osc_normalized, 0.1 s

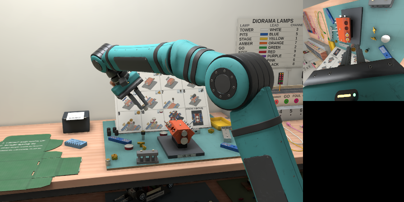R 628 490 186, 20 -56 -81, -47 67 -58, 15. Camera -433 289 473, 96 15 -24, 15 -99 -1

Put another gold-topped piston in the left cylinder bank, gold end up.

[-0.017, -0.087, -0.053, -0.028, -0.056, -0.049, 0.85]
